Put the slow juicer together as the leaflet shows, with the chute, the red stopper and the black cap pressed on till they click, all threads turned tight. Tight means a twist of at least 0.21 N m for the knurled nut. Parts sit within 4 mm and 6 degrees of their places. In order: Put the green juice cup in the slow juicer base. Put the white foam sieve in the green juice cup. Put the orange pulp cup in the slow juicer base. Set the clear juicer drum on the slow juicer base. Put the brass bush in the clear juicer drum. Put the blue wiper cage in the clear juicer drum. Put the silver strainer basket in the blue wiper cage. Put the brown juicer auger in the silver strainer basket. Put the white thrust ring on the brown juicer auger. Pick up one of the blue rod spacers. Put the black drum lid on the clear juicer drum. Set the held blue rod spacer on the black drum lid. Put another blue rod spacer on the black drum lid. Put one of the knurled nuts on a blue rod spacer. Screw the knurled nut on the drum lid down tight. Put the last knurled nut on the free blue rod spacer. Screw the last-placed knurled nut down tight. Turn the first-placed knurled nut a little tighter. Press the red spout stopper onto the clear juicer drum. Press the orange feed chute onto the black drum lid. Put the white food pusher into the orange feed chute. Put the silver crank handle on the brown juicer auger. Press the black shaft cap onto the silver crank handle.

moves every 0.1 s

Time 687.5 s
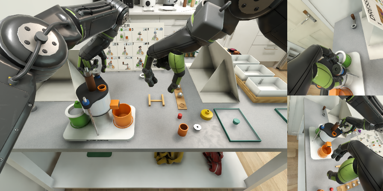C541 R512552321500600500418500557034t515522625i524572626m507572625r490540566l478539560e599539300 L454573368500600499590501543037t515479624i523427625m506427625r490460566l479461559e453525307 E500541

Lt500496500i500505500m500505500
Lt500495500i500505500m500505500
Lt500495500i500505500m500505500
Lt500499500i500505500m500505500
Lt500501500i500505500m500505500
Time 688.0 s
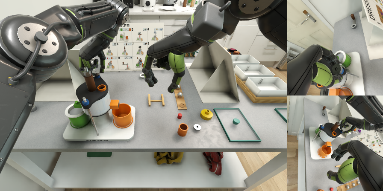C541 R512552321500600500418500557034t515522625i524572626m507572625r490540566l478539560e599539300 L454573368500600499591501543025t515475625i524435626m506435625r490460566l479461559e453525307 E500541

Lt500497500i500501500m500501500
Lt501491498i500502499m500501499r500500499l500500499
L500499499t501489498i500502499m500501499r500500497l501500497
L500500499500504500500t501489498i499504499m500504499
L499500498500511500500t501491498i499505499r500500497l501499497
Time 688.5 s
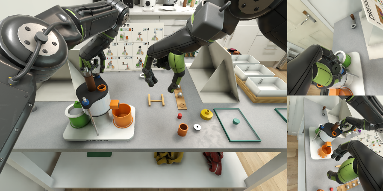C541 R512552321500600500418500557034t515522625i524572626m507572625r490540566l478539560e599539300 L454573369500600499591501540023t515473625i524435626m506435625r490460563l479461557e453525307 E500541

L498499498500521500500m500505498r500500497l500500498e475485495
L498500498500533500500i499506498l500500498
L499499499500542499500m500503499r500500497l500500498e457481488
L499499498500549499500
L500499498500553500500
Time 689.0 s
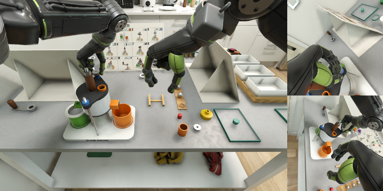C541 R512552321500600500418500557034t515522625i524572626m507572625r490540566l478539560e599539300 L454574368500600498597500477022t516473625i523436625m506437625r491460559l479460554e433515301 E500541

R499499499 L500499498501555500500t499491498i500505499r499499499l500499499
L500499498500556499500e450497479
L500500498500556499500
L500500498500555500500r500498499l500499499
L500500498500552500500e459520485
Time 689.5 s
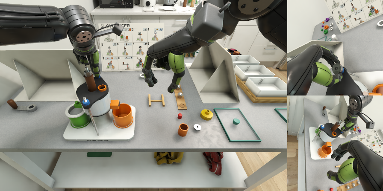C541 R512552321500600500418500557034t515522625i524572626m507572625r490540566l478539560e599539300 L454574368499600499529499404022t515472624i524435626m506436626r490459558l478459553e407515291 E500541

L499500498500549499500
L499500497500546499500
L500500498500544499500
L500500498499543500500t500494499m500505498e490535508
L500500498499544500500e497542514
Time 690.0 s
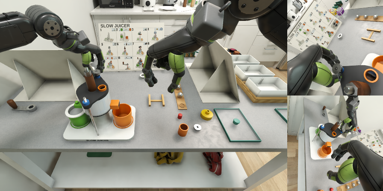C541 R512552321500600500418500557034t515522625i524572626m507572625r490540566l478539560e599539300 L455574368499600500446499416022t515472624i524434626m506435626r490458557l478459552e395530288 E500541

L499500498499545499500e508544522
L499500498499548499500e520538526
L499500498499553500500
L500500497499543499500
L500500497499522499500
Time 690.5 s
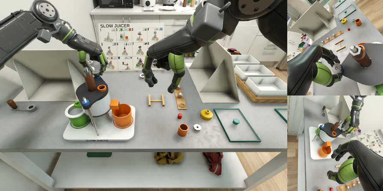C541 R512552321500600500418500557034t515522625i524572626m507572625r490540566l478539560e599539299 L454573368499600501402500481022t515471625i524434626m506435626r490458557l478459552e405544300 E500541

Li499508498m500506498
hold
L499500497
Lt501497499i499504499m500503499
Lt501500500i500499500m500501500
L499500497499497501500t500502500i500497500m500498500
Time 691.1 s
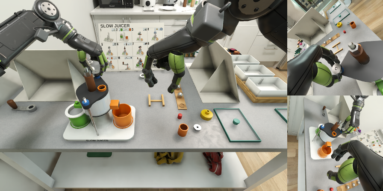C541 R512552321500600500418500557034t515522625i524572626m507572625r490540566l478539560e599539299 L454573368500600501400500492024t514472624i524433626m506434626r490458557l478459552e407545301 E500541

L499500498499495501500t500504500i500496500m500496500
L500500498499491500500t501509500i500491499m500491499r500500502l500500502
L501500498499484500500t501507500i500494499m500492499r500500503l500501504
L500500498499474500500r500500504
L500499498500461500500i499500500m500499500r500500503l501502504
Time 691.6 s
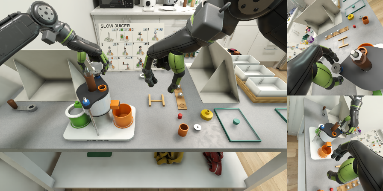C541 R512552321500600500418500557034t515522625i524572626m507572625r490540566l478539560e599539300 L454574368499600499408499460040t514480624i524425625m506424625r490458561l478460556e401545298 E500541

L501498498500454500500m500501500e476491479
L501498498500453499500r500500502l501501503
L502498499500454499500m500501500r500500502
L502499499500453500500e502481497
L502499499500453500500r500501501
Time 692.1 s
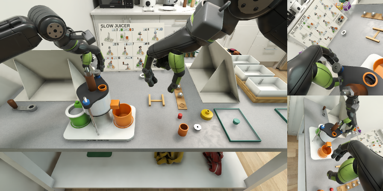C541 R512552321500600500418500557034t515522625i524572626m507572625r490540566l478539560e599539300 L454574368499600499473499404040t515481624i523426625m506426625r490458564l479461559e394538291 E500541

L502499499500451500500r500501501
L501499499500447500500
L501499499500445500500r500501501e536483520
L501498500500445500500
L501498500499445501500r500501501
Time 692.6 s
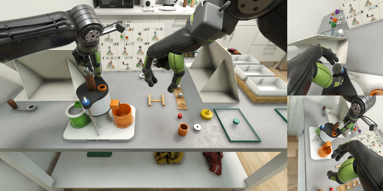C541 R512552321501600500418500557034t515522625i524572626m507572625r490540566l478539560e599539300 L454573368500600500565500424040t515481624i523426625m506426625r490460565l479461559e409529299 E500541

L501500499499445501500e552491521
L501501498499445500500e557483515
L501498498499445500500e560486511
L501497498500453500500
L501498499500468501500e536506507
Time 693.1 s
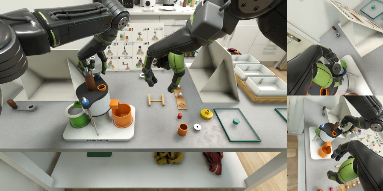C541 R512552321500600500418500557034t515522625i524572626m507572625r490540566l478539560e598538300 L454573368500600499600500508040t515481624i523426625m506426625r490460566l479461559e435524306 E500541

L498500499499477500500e530503504
L498499498499479500500e531500501
L499500498500480500500e534501501
L500498499501484500500e533502501
L501497499501491500500
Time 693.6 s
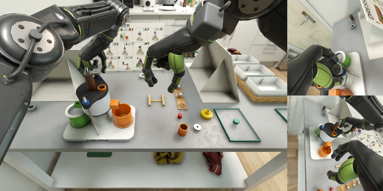C541 R512552321500600500418500557034t515522625i524572626m507572625r490540566l478539560e599538300 L454573369500600499591500542040t515481624i523426625m506426625r490460566l479461559e452525307 E500541

hold
L498500498
hold
hold
Lt500496500i500503500m500503500
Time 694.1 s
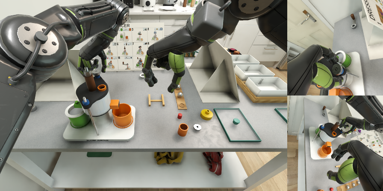C541 R512552321500600500418500557034t515522625i524572626m507572625r490540566l478539560e599538300 L454573369500600499591500543040t515481624i523426625m506426625r490460566l479461559e453525307 E500541

Lt500495500i500505500m500505500
Lt500495500m500505500
Lt500495500i500504500m500505500
Lt500496500i500504500m500505500
Lt500496500i500504500m500505500
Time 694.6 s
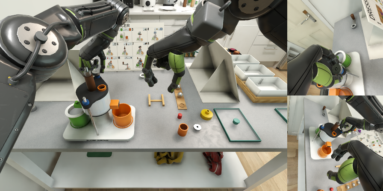C541 R512552321500600500418500557034t515522625i524572626m507572625r490540566l478539560e599539300 L454573368500600499591500542026t515474625i523433625m506434625r490460566l479461559e453525307 E500541

Lt500501500i500505500m500505500
Lt500501500i500505500m500500499
Lt500496499i500501500m500501499
Lt501490498m500503499r500500499l500500499
L500500499500501500500t501492498r500500497l500500497
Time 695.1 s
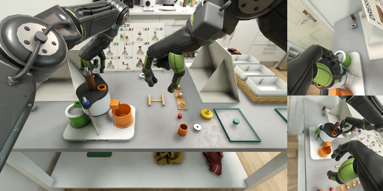C541 R512552321500600500418500557034t515522625i524572626m507572625r490540566l478539560e599539300 L454573369500600499591500542024t515473624i524435626m506435625r490460565l479461559e453525307 E500541

L499500498500506500500i500501499
L499500498500514500500t500495499i500502499r500500497l501500497
L498499498500526500500r500500497l501499498e471482493
L499499498500538500500t499494499r500499498l500499498
L499499498500545499500t499493499r500499498e454483488
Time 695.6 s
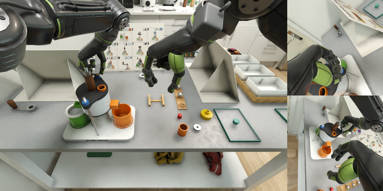C541 R512552321500600500418500557034t515522625i524572626m507572625r490540566l478539560e599539300 L454574368499600499600501497023t516473624i524435625m506435625r490460561l479460555e442517304 E500541

L499499498500551499500t499492499i499503500l500499499
L499499498500554499500t498492498m500504498r500499498l500499498
L499499498501556500500i499503499e450493479
L499500498501556500500t498493498r499499498
L499500498500556500500m500504499
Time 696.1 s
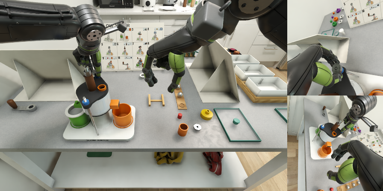C541 R512552321500600500418500557034t515522625i524572626m507572625r490540566l478539560e599539300 L454574368499600499550500413023t516472624i523434625m506434625r490458558l478459553e415513294 E500541

L499500498500554499500e454517483
L499500498500551499500
L499499498500548500500
L499500499500545500500t498495499i500505499e478524495
L499500499500544499500e484530501
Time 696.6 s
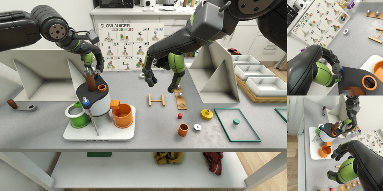C541 R512552321500600500418500557034t515522625i524572626m507572625r490540566l478539560e599539300 L455574368499600499462499408023t515471624i524434625m506434626r490458558l478459553e397523287 E500541

L499499499500544499500e490540509
L499500499500545499500e500547518
L498500499499546500500m500506498r500499499e513544524
L498500499499549500500
L499500499500551500500
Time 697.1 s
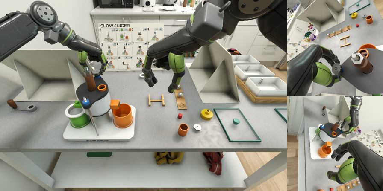C541 R512552321500600500418500557034t515522625i524572626m507572625r490540566l478539560e599539300 L454574368499600500405499470023t515471624i524434625m506434626r490457557l478459552e400543296 E500541

L500500498500535499500
L500500498500514499500
hold
hold
Lt500495499i499502500m500504499
L499499499500499501500t500498500i500501500m500502500
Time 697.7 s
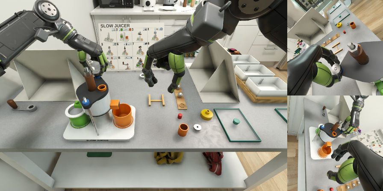C541 R512552321500600500418500557034t515522625i524572626m507572625r490540566l478539560e599539300 L455574368501600500400501492023t514472624i524435625m506434626r490457557l478459552e407544301 E500541

L499499499500496501500t500501500i500499500m500499500
L499500498500493501500t500503500i500497500m500497500
L499500498500488500500t500505500i500495500m500495500
L500499499500480500500t501507500i500492500m500493499r500502503l500500502
L500499499500467500500i500494500r500502504l500500503
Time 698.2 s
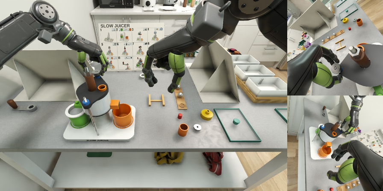C541 R512552321500600500418500557034t515522625i524572626m507572625r490540566l478539560e599539300 L454574368500600500404499473034t514477624i524429625m507428626r490458558l478459553e402545298 E500541

L501498499500456500500i500497500m500497499r500500504l500500503
L501498498500453500500m499500500r500500504l501502505
L502498498500454500500m500501500r500499503l501502503
L502499498500454500500r500500502l501501503e497482493
L502499499500453499500r500500502
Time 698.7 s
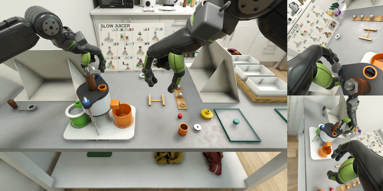C541 R512552321500600500418500557034t515522625i524572626m507572625r490540566l478539560e599539300 L454574368499600499456498410039t515480624i524426625m506426625r490459564l479461558e394539291 E500541

L502498499500452500500
L501499499500449500500r500501501
L501498500500446500500r500501501e532482518
L501498500500445500500
L501498499500445501500
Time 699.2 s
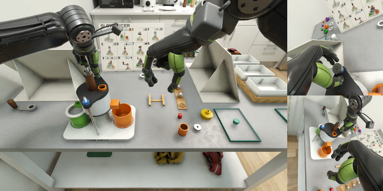C541 R512552321501600500418500557034t515522625i524572626m507572625r490540566l478539560e599539300 L454574368500600499548499412039t515480624i524426625m507426625r490460566l479461559e406530298 E500541

L501499499499445501500e550490522
L502500499498445500500e556482516
L501499498499445500500e561479512
L501498498500448501500e559489509
L501497499500460501500
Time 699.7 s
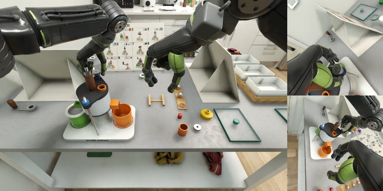C541 R512552321500600500418500557034t515522625i524572626m507572625r490540566l478539560e599538300 L454574368500600499600500495039t515480624i524426625m507426625r490460566l479461559e434522305 E500541

L500498499500473500500
L498500498499479500500e526507505
L498501498499480500500e532502502
L499499499500480500500e537503500
L501498499501487500500
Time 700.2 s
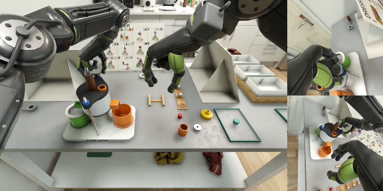C541 R512552321500600500418500557034t515522625i524572626m507572625r490540566l478539560e599539300 L454574368500600498592501539039t515480624i524426625m507426625r490460566l479461559e451525307 E500541

L501497499
hold
hold
Lt500496500i500504500m500503500
Lt500495500i500505500m500505500
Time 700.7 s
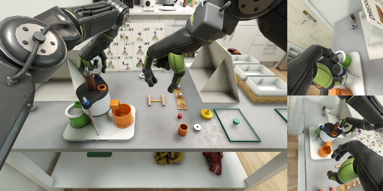C541 R512552321500600500418500557034t515522625i524572626m507572625r490540566l478539560e599539300 L454573369500600499591501542039t515480624i524426625m506426625r490460566l479461559e453526307 E500541

Lt500495500i500506500m500505500
Lt500496500i500506500m500505500
Lt500496500i500506500m500505500
Lt500496500i500506500m500505500
Lt500501500i500501500m500505500
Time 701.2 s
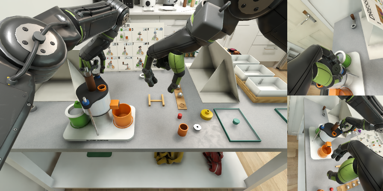C541 R512552321500600500418500557034t515522625i524572626m507572625r490540566l478539560e599539300 L454573369500600499591501542024t515474625i524435626m507435626r490460566l479461559e453526308 E500541

Lt500497499i499503499m500501499
Lt501492498i499504499m500502499r500500498l500500499
Lt501493499m500501499r500500497l500500497
hold
L499499498500506500500t500495499r500500497l501500497
L499500498500514500500r500500497
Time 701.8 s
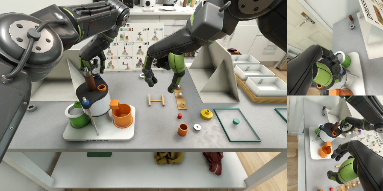C541 R512552321500600500418500557034t515522625i524572626m507572625r490540566l478539560e599539300 L454574368500600499593501536023t515473624i524435626m507435625r490460562l479461556e452525307 E500541

L499500498500526500500e473482493
L499499498500538500500r500499498l500499499
L500499498500545499500t500494499l500499499e455482487
L500499498500550499500m500502499l500499499
L500499498500554499500t499493498i499505498r500499498l500499499
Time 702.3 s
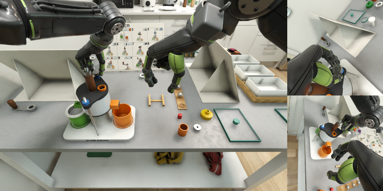C541 R512552321500600500418500557034t515522625i524572626m507572625r490540566l478539560e599539300 L454574368500600499592500460023t516473624i524435626m507435625r490459560l479459554e432514301 E500541

L500499498500556500500l500499498e450493479
L500499498500556500500i499506498
L499499498500556499500t499494499r500499499e450510480
L499499498500554499500
L499499497501551499500
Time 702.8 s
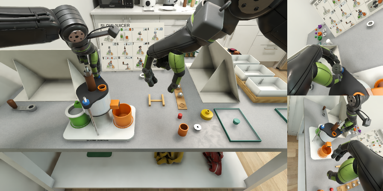C541 R512552321500600500418500557034t515522625i524572626m507572625r490540566l478539560e599539300 L455574368499600499512499401023t515472624i524434626m507434625r490458558l478459552e406516290 E500541

L500500497500548499500e470523490
L499500498500545500500
L500499498500543500500t500496499m500505499
L500499499500543499500e491538510
L499499499499545499500e500546518
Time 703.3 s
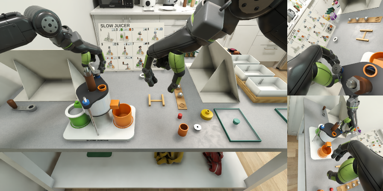C541 R512552321500600500418500557034t515522625i524572626m507572625r490540566l478539560e599539300 L455574368499600500434499425023t515472624i524434626m506434625r490458558l478459552e395531289 E500541

L499500498499547499500e511543522
L499500498499550500500e526534527
L499500498499551500500
L499500498499535499500
L500500497500514499500
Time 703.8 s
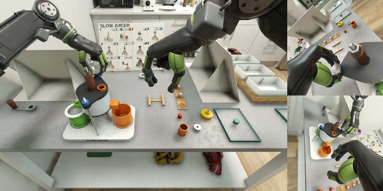C541 R512552321500600500418500557034t515522625i524572626m507572625r490540566l478539560e599538299 L454574368500600500400500491023t515472624i524434626m506435625r490458558l478459552e406545301 E500541

L499500497
hold
Li499505499m500503499
Lt501498500i500502500m500501500
L499499498500499501500t500501500i500499500m500499500
L499499498500497501500t500503500i500497500m500497500
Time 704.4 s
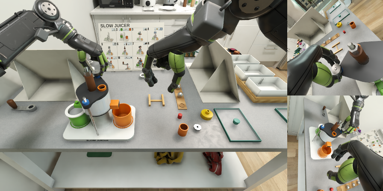C541 R512552321500600500418500557034t515522625i524572626m507572625r490540566l478539560e599538299 L454573368500600500400500491025t514473624i524433626m506433626r490458558l478459552e407545301 E500541

L499500498500494501500t500505500i500495500m500496500
L500500499500487500500t501507500i500492499m500493499r500500502l500501502
L501499499500481500500i499495499m500493499
L500499499500469500500m500496500r500503504l501502503
L500499499500457500500m500500501r500502504l501502503
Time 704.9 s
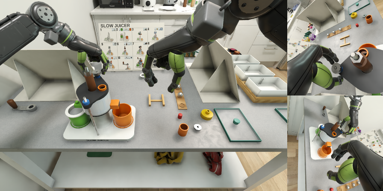C541 R512552321500600500418500557034t515522625i524572626m507572625r490540566l478539560e599538300 L454574368499600499412499453040t514480624i523426625m506424625r490459561l479460555e400545297 E500541

L501498498500452500500m500501500r500500502l501501503e479488481
L502498498500452500500m500501500r500500502l500500502
L502498498500452499500r500500502l500500502
L502499499500452499500l500500502
L501499499500452500500r500500502e513481506
